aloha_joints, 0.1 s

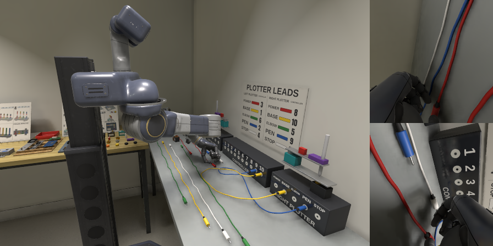R joints -30 75 -103 55 45 -106 76, 448 81 10, -2 -65 -76, 100 -3 0, 9, tips 17 30 107, 18 65 107, 6 44 73, -10 40 64, -21 39 58. L joints 77 64 -58 30 67 -31 -75, 440 820 9, 0 64 -77, -100 0 0, 10, tips 17 -29 107, 17 -66 108, 6 -44 71, -10 -41 63, -22 -39 57. Torso joints 526. Base. Camera 39 -736 486, 29 92 -27, 95 -30 -1
[1.339, 1.122, -1.013, 0.531, 1.163, -0.545, -1.301, 0.11, 0.017, -0.029, 0.107, 0.017, -0.066, 0.108, 0.006, -0.044, 0.071, -0.010, -0.041, 0.063, -0.022, -0.039, 0.057, -0.524, 1.313, -1.796, 0.954, 0.792, -1.855, 1.330, 0.10, 0.017, 0.030, 0.107, 0.018, 0.065, 0.107, 0.006, 0.044, 0.073, -0.010, 0.040, 0.064, -0.021, 0.039, 0.058, 0.526, 0.000, 0.000, 0.000]

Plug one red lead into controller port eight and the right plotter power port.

[1.360, 1.135, -1.010, 0.574, 1.150, -0.580, -1.265, 0.10, 0.017, -0.030, 0.107, 0.017, -0.065, 0.108, 0.006, -0.043, 0.073, -0.010, -0.041, 0.065, -0.022, -0.039, 0.059, -0.497, 1.337, -1.784, 1.014, 0.787, -1.888, 1.344, 0.10, 0.017, 0.030, 0.107, 0.017, 0.065, 0.108, 0.006, 0.043, 0.074, -0.009, 0.040, 0.066, -0.021, 0.039, 0.059, 0.526, 0.000, 0.000, 0.000]
